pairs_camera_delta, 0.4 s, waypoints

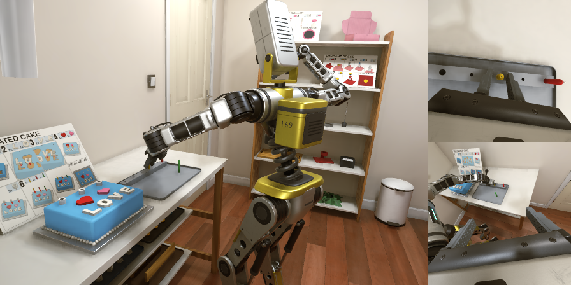R 283 -334 1459, -79 61 1, -15 -21 97, 110. L -317 107 1400, -51 73 46, 47 -21 86, 30. Base. Camera 527, 4 -97 -26

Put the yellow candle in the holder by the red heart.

R: position x=+0 y=+0 z=+0 | L: position x=+0 y=-1 z=+0 rotation rx=+0.1 ry=-0.6 rz=+0.3 grip=-30 | base forward=+0 left=+0 turn_left=+0.0
